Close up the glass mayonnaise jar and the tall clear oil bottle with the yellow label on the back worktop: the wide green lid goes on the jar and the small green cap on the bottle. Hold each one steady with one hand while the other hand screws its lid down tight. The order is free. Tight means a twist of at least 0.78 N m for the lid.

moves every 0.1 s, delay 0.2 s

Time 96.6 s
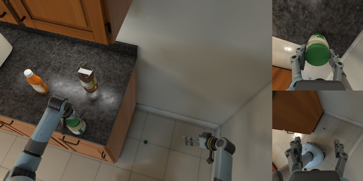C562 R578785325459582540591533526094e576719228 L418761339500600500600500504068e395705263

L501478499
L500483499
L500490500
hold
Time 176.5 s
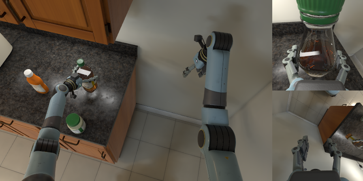C562 R561691370486598510404489474058e563661289 L432753409541547578588500453104e415702289

hold
R500500500 L500501499
hold
L500500500
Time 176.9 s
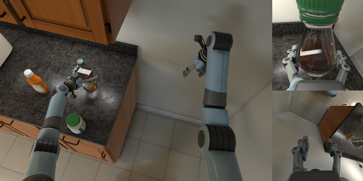C562 R561691370486598510404489474058e563661289 L432753409541547578588500453104e415702289

R500499500
hold
R500499500500500500540 L499499498
R500500499500500500540 L497497495
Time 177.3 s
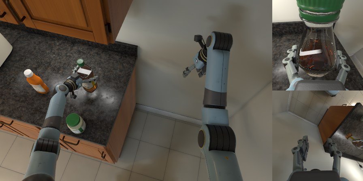C562 R561691370486598510404489474058e563661290 L432753409541547578588500453104e415702290

R500499499500500500540 L495494490
R500499499500500500539 L491489482
R500499499 L487485475
L484482470
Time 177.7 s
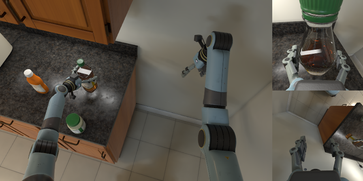C562 R562691371485598510404488474077e563660290 L431752408541547578588500453104e413703287

L484480467500501499500
L483479466
L484480467
L488484473
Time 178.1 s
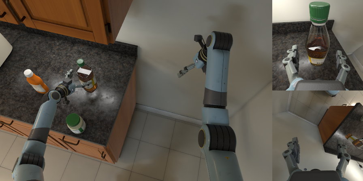C562 R561691370485598510404488474104e563660290 L424746396541547578589500453104e400703274

L492489482
L496494491
hold
hold
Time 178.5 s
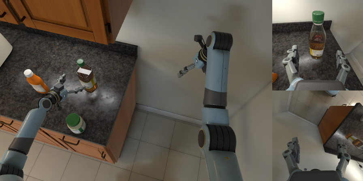C562 R561691370485598510404488474104e563660290 L419739386541547578588500453104e386697264

hold
hold
hold
hold
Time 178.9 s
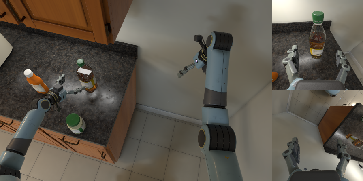C562 R562691370485598510404488474104e563660290 L419739385542547578588500453104e385697263

hold
hold
hold
hold
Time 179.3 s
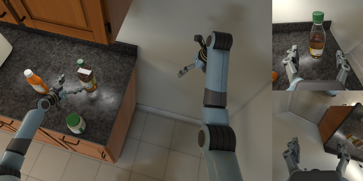C562 R561691370486598510404489474104e563660290 L419739385542547578588500453104e385697263

hold
hold
hold
hold
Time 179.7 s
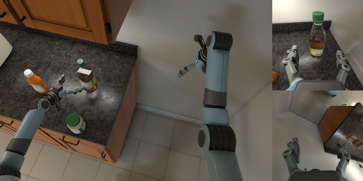C562 R561691370486598510404489474104e563660290 L419739385542547578588500453104e385697263

done
